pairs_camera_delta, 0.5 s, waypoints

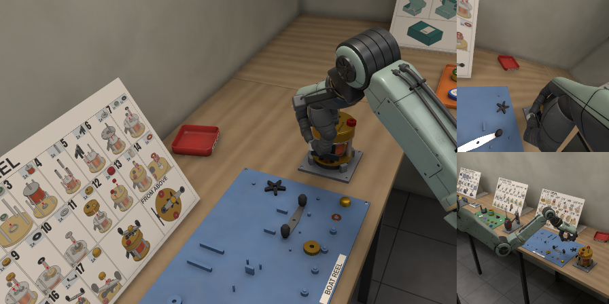R 164 -14 852, 8 80 60, -25 -57 79, 3, tips 22 38 129, 25 66 131, 8 53 78, -13 51 69. Base. Camera 635, -8 -80 -60

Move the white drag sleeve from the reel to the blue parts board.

position x=+5 y=+78 z=+52 rotation rx=-0.3 ry=-1.4 rz=-0.8 grip=-2 thumb thumb_x=+1 thumb_y=+3 thumb_z=-1 index index_x=+1 index_y=-4 index_z=-2 middle middle_x=+0 middle_y=+0 middle_z=+1 ring ring_x=+0 ring_y=+0 ring_z=+1 | base forward=+0 left=+0 turn_left=+0.0
